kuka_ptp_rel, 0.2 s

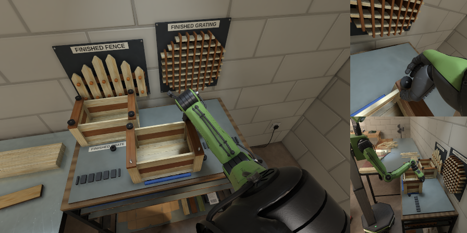R joints 17 30 97 -96 79, 529 -419 1042, 19 10 -98, 20 -98 -6, 43, tips 15 17 124, 24 76 125, 7 75 125, -10 40 66. Torso joints 876. Base. Head -35 47. Camera 115 -46 1632, 56 -39 -73, -58 -82 0

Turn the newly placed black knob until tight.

PTP_REL {A1 -0.12, A2 -0.13, A3 0.05, A4 0.52, A5 -3.30}
SET_thumb({thumb_x 0.5, thumb_y 1.7, thumb_z -0.1})
